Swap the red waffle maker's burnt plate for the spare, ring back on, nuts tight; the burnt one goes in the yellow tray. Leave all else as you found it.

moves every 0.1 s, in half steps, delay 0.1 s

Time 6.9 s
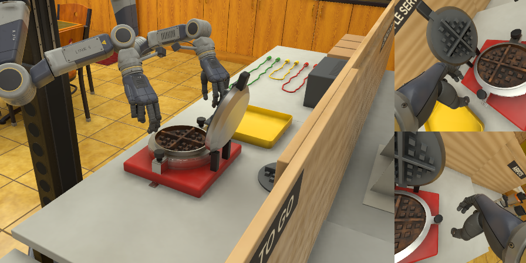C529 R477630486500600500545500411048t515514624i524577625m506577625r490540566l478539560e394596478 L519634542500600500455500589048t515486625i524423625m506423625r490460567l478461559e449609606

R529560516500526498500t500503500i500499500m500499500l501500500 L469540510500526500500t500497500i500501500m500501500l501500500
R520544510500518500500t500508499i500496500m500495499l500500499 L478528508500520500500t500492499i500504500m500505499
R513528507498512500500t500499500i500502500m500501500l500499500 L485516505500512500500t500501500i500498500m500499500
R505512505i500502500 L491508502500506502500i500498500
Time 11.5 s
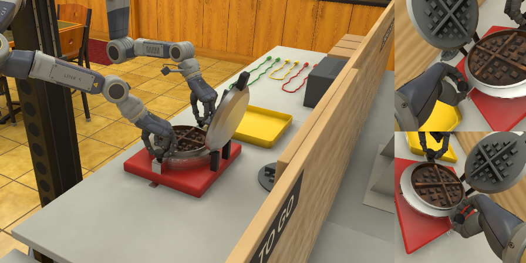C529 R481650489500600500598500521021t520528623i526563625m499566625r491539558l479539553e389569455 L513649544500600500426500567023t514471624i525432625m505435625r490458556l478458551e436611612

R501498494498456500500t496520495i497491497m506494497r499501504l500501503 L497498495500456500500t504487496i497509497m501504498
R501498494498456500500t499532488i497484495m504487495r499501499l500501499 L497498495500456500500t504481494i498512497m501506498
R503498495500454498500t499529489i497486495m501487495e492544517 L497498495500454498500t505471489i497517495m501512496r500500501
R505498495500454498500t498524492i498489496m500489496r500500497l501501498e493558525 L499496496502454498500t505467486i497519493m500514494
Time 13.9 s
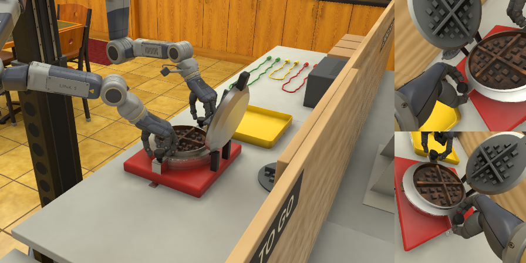C529 R481649488500600500599500516036t515522625i524573625m506573626r490541564l478539560e382583463 L513649543500600500429500571036t515479624i524428625m506428625r490459565l478461560e436611611

R502500500500580500500r500499501 L500502502500582500500r500501501e549496492
R500500500498590502500r500499501 L502500502500590500500
R500500500498600502500e536560593 L501500504500598500500
R498502502500606502500 L500498502500606500500
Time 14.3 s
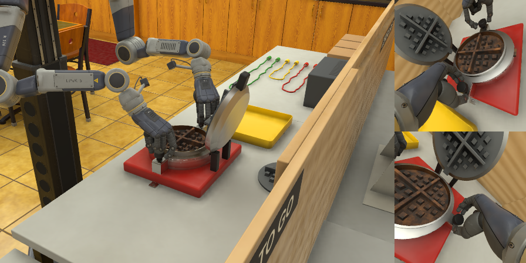C529 R482649488501600501589500454036t515522625i524572625m506573626r490540566l478539560e380600482 L513649544500600501485499599036t515479624i524428625m506428625r490460566l478461560e446610609

R496502501500610502500e582512539 L500498502500610500500
R496502501497610504500 L500500500500610500500
R500500500498610502500 L500500500500610500500
R500500502500610502500t500504500i500497500m500496500e614472513 L498498500500610500500t500497500i500503500m500502500
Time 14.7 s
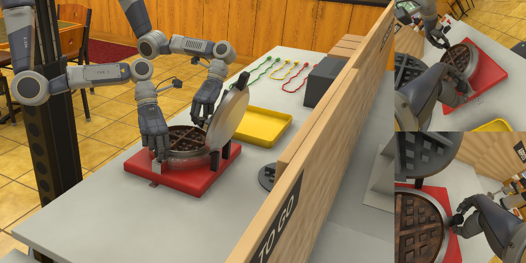C529 R482649488501600500516500401036t515522625i524572625m506573626r490540566l478539560e401603493 L514650543500600500571500571036t515479624i524428625m506428625r490460566l478461560e472599601

R500498502500610502500t500506500i500496500m500495500 L498498502500610500500t500496500i500504500m500504500
R500496502500604502500i500496500m500494500 L498498502500604500500t500496500i500504500
R497498505500568500500t500500499i500496501m500495500 L498496502500566500500t500497500i500504500m500504500
R497498504500526500500i500496500m500499499 L498498502500524500500t500497500i500499500m500499500
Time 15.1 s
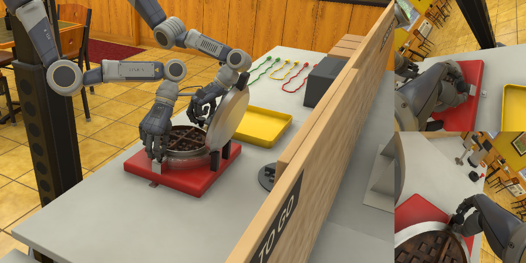C529 R482649488500600500451500413028t515526625i524568625m506569626r490540566l478539560e417598497 L514649543500600500599500511029t515475624i524431625m506431625r490460566l478461560e483588592

Rt500509498i500498499m500495498 L497498504500504500500t500497500m500498500
Rt502527492i499490496m499487494r500500498l501500498 Lt500497500
Rt503534488i498485495m499483493r500500497 L497500504500500500500t501484496i499510498m500509498r500500499l501500499
Rt503530488r500500497l501500497 L498500502t504466485i498520494m499519493r500500497l501500497
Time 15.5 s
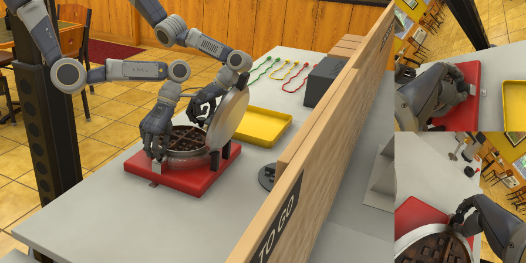C529 R482649488500600500446500416024t515529624i524567625m506568625r490540565l479539559e420597499 L514649543500600500600500506027t515472624i524430625m506430625r490460566l478461560e485586590

Rt503528489r500500497 Lt507454473i497527490m499526488
R498498500500494500500t502524491i498487496m500485494r500500497l501500498 L498498502500494500500t506458477i497523491m499523489r500500497l501500497
R498498500500458500500t502522493i498488497m500486495r500500497l500500498 L496498501500458500500t505464482i496519493m498520491r500500497
R496498499500416498500t501520493i498490497m500487495r500500497l500500498e430524471 L496500501500416498500t504468485i495516495m498518493l501499498
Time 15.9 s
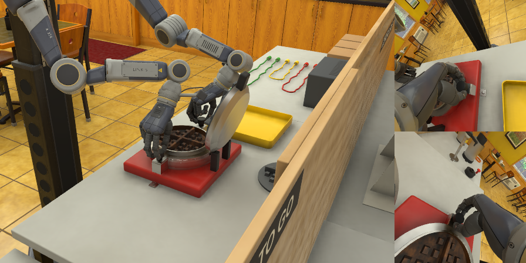C529 R482649488500600500451500413023t515529624i524567625m506568625r490540561l479539556e420597498 L514649543500600500599500512022t515469623i526434625m507432625r490460562l479461556e485586590

R496498499500394498500t502522493i498490497l500500498 L494500501498394498500t504473489i496514496m499515495r500500497l500500498
R496500499498390500500r500501497l500501498e401528477 L496500499498390500500t503477491i497512496m500513495l500500498
R496500499498390500500t502524492i499489497m500486495l500501498 L496500497500388500500t503479493i498511497m500511496r500499497l500500498
R498500500500390500500t501523492m500487495e397516493 L498500498500388500500t503481493i499510497m500510496l500499498
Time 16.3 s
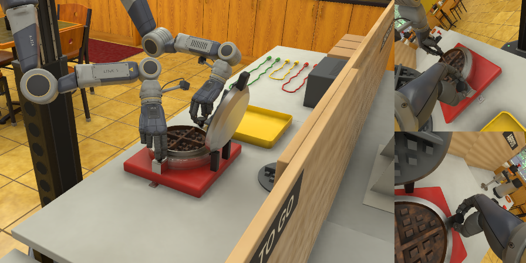C529 R482649488500600500537500407023t516528624i524567625m506567625r491541557l479540553e395604493 L513649544500600500553500585023t515471624i524434625m506432625r490460559l479460553e466603604

R498500500500390500500r499501499l500501499 L498498498500390500500r500499498
R498498498500390500500i498490497l500501499e429484459 L498498498500390500500t502480493r500499499l500499499
R500498498500398498500e453460423 L498498498498396498500t503475491i498511497m500512496l500499499
R500500500500404498500t501520494i498492498m499489496r500502499l500501499 L498498498498404498500t503473490i497512496r499499499
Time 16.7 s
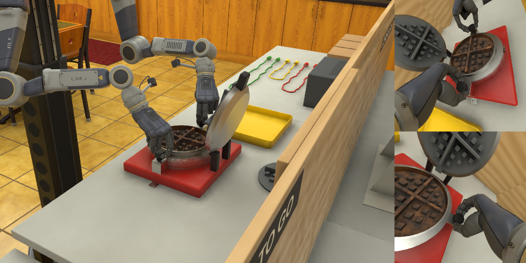C529 R481649488499600500590501455024t515528624i524566625m506567625r490541557l478541551e381604489 L513649544499600500483499599023t515471623i524434625m506432624r490459557l478459552e450609608

R498500500500410500500t502523492i499491497m499488495 L498498500500412498500m499513495r499499499l500499499
R500500498500418500500i499490497 L500498500500420500500t504473490r500499499
R500500498500424500500m500487495 L500498500498424500500
R500500498500426500500t501526491i498488497m500487495 L500498500500424500500
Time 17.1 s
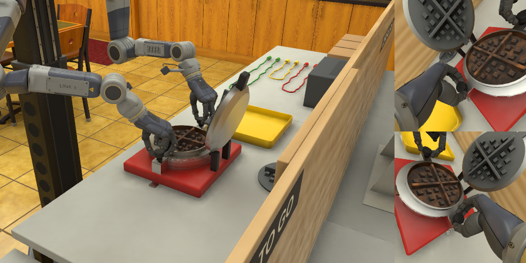C529 R481649488500600500596500526023t516528624i524567625m505567625r490543556l478542551e382584464 L513649543500600500423500563023t515471623i523434625m505433625r490458556l478458551e437611612

R500500498500426500500t501527490i498487496m500486495 L500498500500424500500
R500498498500426500500 L500498502500426500500
R502500498500418500500 L500498502500418500500
R502500498500406500500 L500498502500404500500
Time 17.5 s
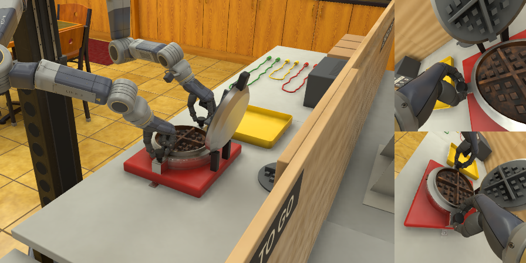C529 R481649487500600500573501569023t516529624i524567625m505567625r490543556l478542551e389579460 L513649543500600500402500519023t516471623i523433625m505433625r490458556l478458551e438611611

R502498500500396500500t500525491i498487496e607476514 L502498502500396500500
R502500500500390500500 L502498502500392500500e550478414
R502500500500388500500t500513497i499494499m500493498 L502498502500390500500t501486496i499507498m500507498
R502498502500390502500t500499500i500499500m500499500 L502498502500388500500t500499500i500499500m500500501
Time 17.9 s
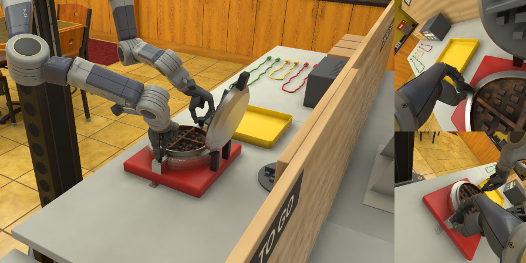C529 R482649487501600500502500600023t516529624i524567625m505567625r490543556l478542551e410574463 L513649543500600500418500443023t516471623i523433625m505433625r490458556l478458551e448608597

R502498502500440502500t500498500i500501500m500501500 L500498502500438500500t500501500i500498500m500498500
R500500502500526502500t499497500i500502500m500502500e478504489 L497500504500528500500t500502499i500497500m500497499
R495500503500588502500t499497500i500502500m500503500 L497500504500590502500t501503499i500496500m500496499
R491498504500608500500t500496500i499502500m500504500e385532456 L493498505500610500500i500498500m500497500
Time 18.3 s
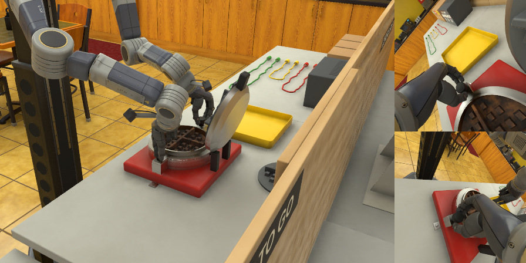C529 R482650487500600500497500600030t516526624i524571626m505570626r490543556l478542551e415573465 L514649543500600500421500438031t516475623i523430625m505429624r490458556l478458551e450607593

R495496503500610500500e384528468 L493498503500610500500t500501500m500500501
R497498504500608500500t499497500i500500499r500498504l500498503 L498498502500608500500t500502500r500501502l500501501
R501498504500600500500r500499504l500499503 L502500502498602500500t499503501i500499500m501500500r500503503l501503503
R501498504500588500500m501500499r500498507l501498506 L501500504498588498500r500502506l501502505
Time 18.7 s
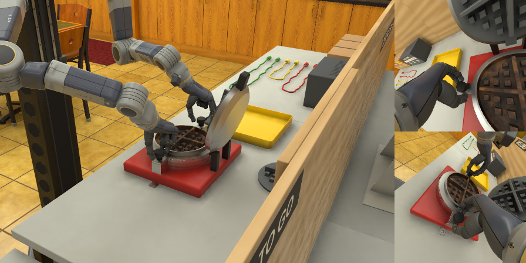C529 R481649487499600499570501572035t516522624i524572625m505573626r490542559l478541553e391579460 L513649543499600501401499514034t516477623i523429625m506429625r490459558l478459552e440611609

R499500506500578498500r500500504l501500504e442536523 L501498504498580498500
R499498504500576498500i500500501r500500503l500500503e448560544 L500498502498578500500r500500503l500500502
R500498502500578500500r500500502l500500502 L500498502498576500500r500500502l500500502
R500498502500578500500r500500502 L500498502498578500500r500500502
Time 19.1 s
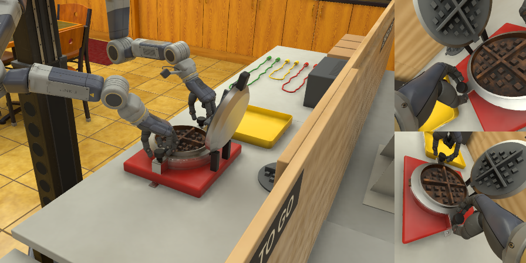C529 R481649488500600500598500521035t515522624i524572626m506573625r490541564l478540558e380589468 L513649543500600500426500567036t515479624i523428625m506428625r490460563l478461556e437611612

R502498502500582500500 L502498502500584500500r500500502l500500502e539496492
R502500500498590502500r500499501l501499501 L502500502500588500500r500500502l500500502
R500500500498596502500r500499501 L501500504500594500500r500500502
R498502502500602502500e544542585 L500500502500602500500
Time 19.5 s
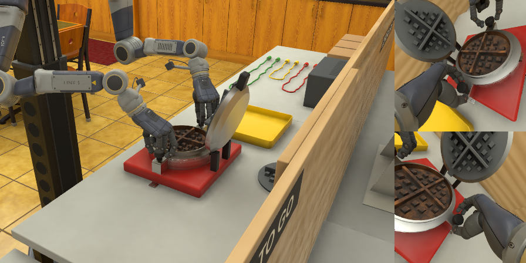C529 R482649488501600501590500456035t515522624i524572626m506573625r490540565l479539559e380604488 L513649544500600501483499599036t515479624i523428625m506428625r490460565l478461559e448610609

R496504501500608502500 L500498502500608500500l501500501
R496504501498608502500e588496510 L498498500500608500500e608458482
R496502501498606502500t500504500i500494499m500496500 L498500500500606500500t500496500i500503500m500504500
R498500500500608502500 L500500502500606500500
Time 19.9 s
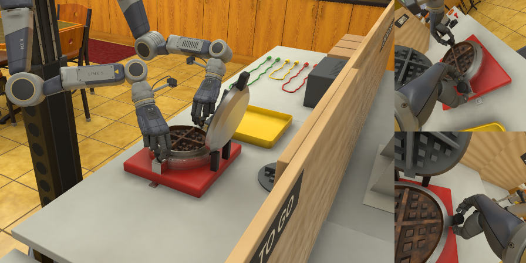C529 R482649488501600500530500405033t515523624i524570626m506572625r490540566l479539559e396605494 L514649543500600500560499580034t515478624i523429625m506429625r490460566l479461560e470601605

R500500502500610502500i500495500m500496500 L500498500500608500500t500496500i500503500m500504500
R500498502500610502500t500499500i500497500m500496500e611460517 L500498500500610500500t500497500i500503500m500504500
R497496504502584502500m500496500 L498498502500582500500t500497500i500499500m500499500
R497496504502500502500t500507498i499497499m500498499 L497498504500498500500t500497500m500499500
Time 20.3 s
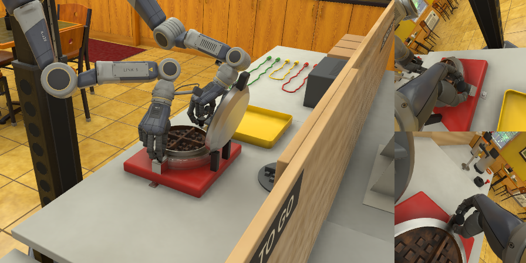C529 R482649487501600500461500408028t515524624i524565625m506568625r490540566l479539559e413600497 L514649543500600500598500522028t515474624i524430625m506432625r490460566l479461560e483590595

R495498505500424502500t501519495i498492498m500493497r500500498l500501498 L495500505500424500500t500494499i500504500m500504499
R493498505500394500500t502529491i498487496m499488495r500500497l500500497e407532477 L493498505500394500500t501483495i499510498m500510497r500500497l500500497
R493498503500388500500t502528490i498487495m499487495r500500497l501500497 L495498503500390500500t503474490i498514496m500515494
R494498501500388500500t500528490i498484495m499485494r500500497l501500498e392524498 L496498501500388500500t505472489i498513496m499515494r500500497
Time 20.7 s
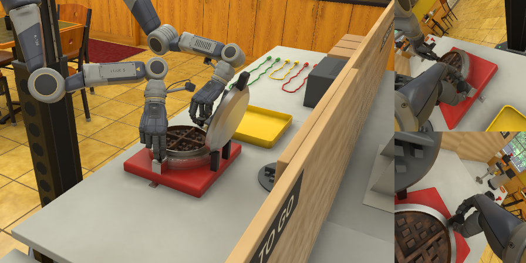C529 R482649488500600501513501401022t517528624i524564625m506567625r490540563l479539557e405602495 L514649543500600500573500568024t513471624i524432625m506433625r490460564l479461558e476597601

R494498501500388500500r500500497l501501498 L496498501500388500500r500500497l501500498
R494498499498388500500t499527490r500500497l500500498e413506496 L496498499498388498500t506473489l501499498
R496498499498392498500t498525491i498486495m500487495r500500497l500500498e436486462 L496496499498392498500r500500497l500499498
R496498497500398498500t498522492i498487496m500488496l500500498 L496496499500398500500r500500497l500500498
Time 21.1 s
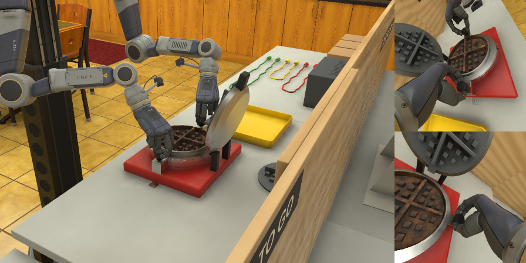C529 R482649488500600500587500451022t517528624i524564625m505567625r490540559l479540554e380605492 L514649544500600500488500599023t514470623i523432625m505433625r491460561l479460555e449610610

R497498495500404500500t498520493i498489496m501489496r500501498l500501498 L496496497500404500500
R497500495500410500500t498518494i499491497m501490496 L496496497500410498500t505475491m500514495r499499498l500499498
R497500495500414500500t498517495m500491497r500501498l500501499 L496496497500414498500
R497500493500416500500t498517495i499492498m500492497r499501499l500501499 L496496497500416498500t505477492i499512497m500512495r500499498l500499498
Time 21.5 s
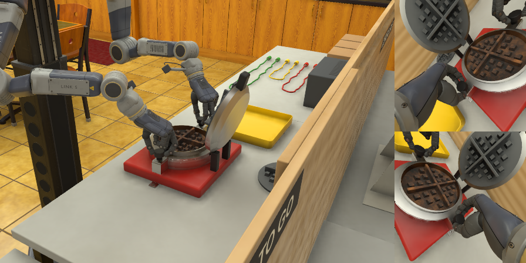C529 R481649488499600500598501518023t516527624i524563625m506567625r490541557l479541552e380592471 L513649544499600500427499569023t514471624i523432625m505433625r490460558l479459552e438611613

R497500493500416498500m500491497r499501499 L496498497500418498500
R500500492500418498500t499519495r500502499 L498496498500418498500t504478492i499511497r500499499
R502500492500412500500t499521493i498490496m499489496 L499496496500412498500t504479493m500511496r499498499e528498465
R502500492500400500500r500501499 L499498496500400498500
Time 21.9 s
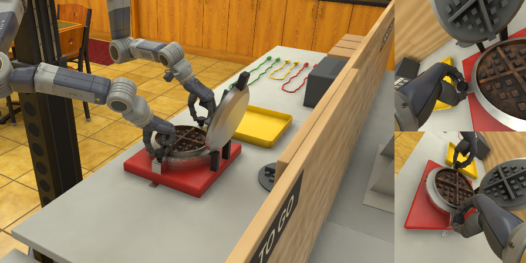C529 R481649488499600500568501574022t516528624i524563625m507567625r490543556l478541551e391582463 L513649544499600500401499511023t515471624i524432625m505434625r490458556l478459551e440611609

R503500495500392498500i498490497 L501498496500392500500t504478492i498511497
R505498495500390498500t499522493i498488497m500488496e625458516 L501496496500390500500
R507498497500390500500t499511497i499494498m500494498 L503496496500390498500t502489497i499505499m500505498
R506498499500390500500t500499500i500500499m500499500 L504496499500390498500t500499500i501500500m500500501
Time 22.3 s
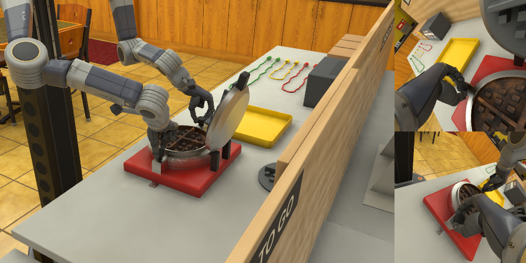C529 R481649487500600500492500600023t516528624i524564625m506567625r490543556l478541551e415575467 L513649543500600499424500435024t514472624i524432625m505434625r490458556l478459551e451606593

R506498501500414500500t500498500i500501500m500501500 L502496498500414500500t501501500i500498500m500498500
R506496501500458500500t499497500i500502500m500502500 L500496500502458500500t502501500i500496500m500497500
Rt499497500i500502500m500504500 Lt502502500i500495500m500497499
Rt499497500i499502500 Lt501503500i500497500m500497500
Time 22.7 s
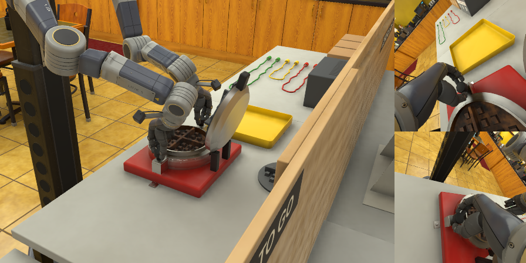C529 R482649487500600500455500589029t516525624i525568625m506570625r490543556l478541551e427571473 L514649543500600500455500411029t515474624i524429625m505431625r490458556l478459551e456601583

Li500501500m500498500
Ri499500499 Lt500503500i500501500r500501502l500501502
Lm501499500r500501504l500501503
R499500504 Lr501503505l501503504
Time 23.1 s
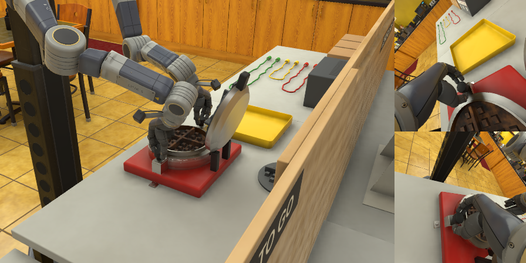C529 R482649487500600500455500589033t516523624i524570625m506572625r490543556l478541551e428571474 L513649543500600501455501411034t515477624i524429625m505429625r490458557l478459552e456601583

Lr500501506l501501505
hold
Lr500499503l500500503
Ri500499500 L499500504r500500502
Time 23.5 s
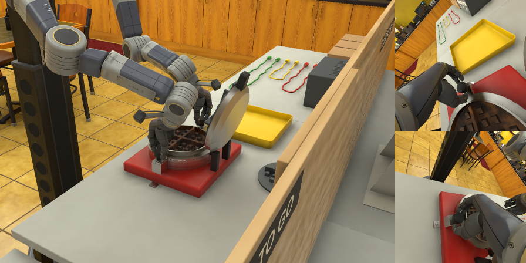C529 R482649487500600500455500589033t516523624i524570624m506572625r490543556l478541551e428571474 L513649543500600501455501411035t515478624i524428625m506428625r490460564l479461558e456601583

R498498502500506500500 L499500504498508500500r500500502l500500502
R498498502500546500500e459508471 L500500502498546502500
R497498504498588500500 L498498502500586500500
R496498501500606500500e385536452 L493498503500606500500
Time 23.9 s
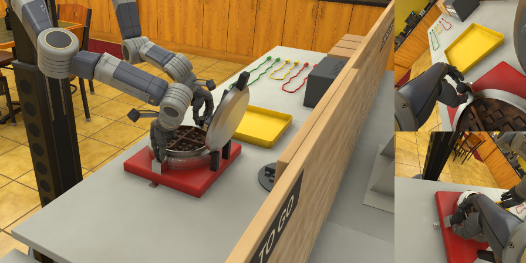C529 R482649487500600500477500597033t516523624i524570625m506572625r490543556l478541551e424572471 L514649543499600500435499424035t515478624i524428625m506428625r490460566l478461560e454603587

R496498501500610498500 L493498503500610500500
R495498503500608498500e385536482 L498498502500608498500
R499498504500604500500 L500500502500604500500
R501498504500598500500e416534511 L501500504498596500500
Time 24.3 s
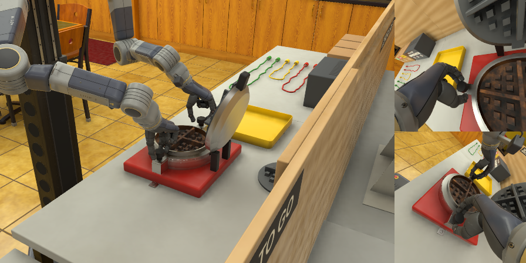C529 R481649487500600499563501578033t516523624i524569625m506572625r490543556l478541551e393581463 L513649543499600501400499506035t515478624i524428625m506428625r490460566l478461560e441611608

R499498504500590500500e431542527 L501500504498590500500
R499498504500586498500i500501501r500500501l500500501 L502500502498586500500
R500500502500584498500t500499500i500502501r500497503l500500503 L502500502498584500500
R499500504500584500500i500502501r500498506l500499503 L500498502500584498500
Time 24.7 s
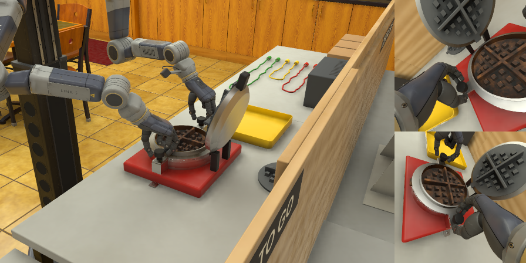C529 R482649488500600500598500522034t516523624i524570625m506572625r490542557l478541552e380591470 L513649544499600500425500566035t515478624i524428625m506428625r490460566l478461560e437611612

R500498502500588500500t499499500i500502500r500499504l501498505 L502498502500588498500
R500498500500594500500r500500502l500499503 L501500504500592500500
R500500500500598502500r500500502l500500503 L501500504500598500500e577488485
R498502502499604504500l500500502e551532570 L500500502500606500500
